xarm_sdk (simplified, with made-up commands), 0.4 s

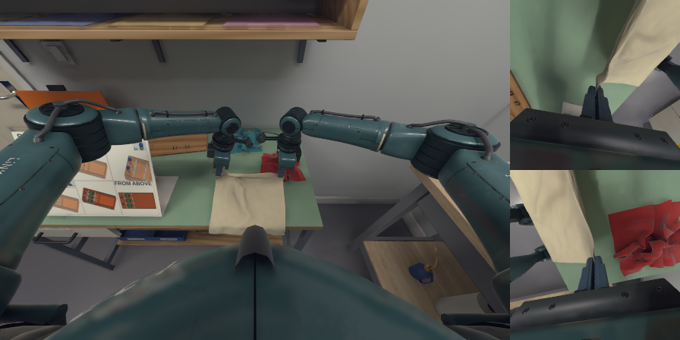R 506 -92 119, 0 6 -100, 100 -5 -1, 2. L 514 131 119, -3 26 -96, -99 -11 0, 3. Base. Head 0 48. Camera 108 0 577, 67 0 -74, 0 -100 0
right.set_servo_cartesian([506.2, -92.1, 119.1, -179.6, -3.2, 87.0])
right.set_gripper_position(19)
left.set_servo_cartesian([514.4, 131.4, 118.8, 179.9, 15.4, -84.0])
left.set_gripper_position(20)
base.move(0.0, 0.0, 0.0)
head.move(0.0, 47.9)

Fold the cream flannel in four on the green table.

right.set_servo_cartesian([538.1, -92.2, 112.7, -179.7, -3.2, 87.0])
right.set_gripper_position(3)
left.set_servo_cartesian([545.1, 131.9, 112.0, 179.9, 13.5, -82.1])
left.set_gripper_position(19)
base.move(0.0, 0.2, 0.0)
